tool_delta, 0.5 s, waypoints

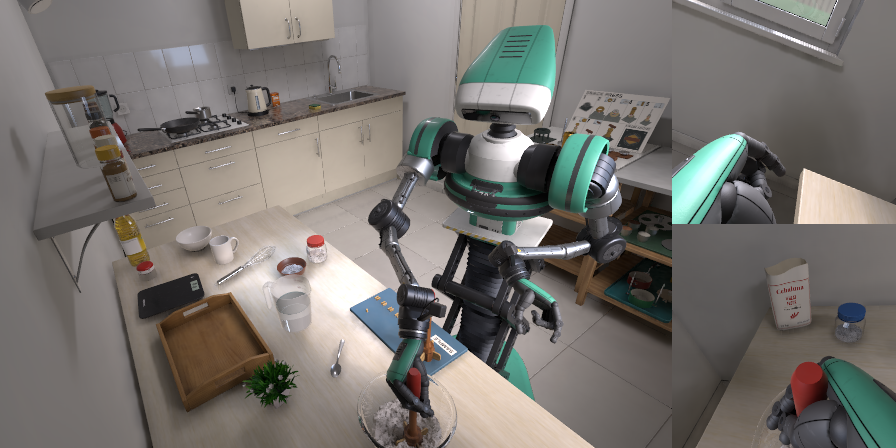R 120 692 457, 41 73 -55, -86 12 -49, 0, tips 14 54 120, 22 44 123, 5 38 118, -11 43 55, -22 42 51. L 427 714 658, -37 57 -73, -89 1 45, 38, tips 15 -10 124, 15 -83 125, 6 -43 74, -10 -40 66, -21 -39 60. Base. Camera 855, -4 49 87, 100 8 0

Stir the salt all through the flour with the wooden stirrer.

R465485467516497483500t500522486i495488493m499493495r500500500l500500500 L500500500499499501499t500500500i500500500m500500500r500500500l500500499 B500500500
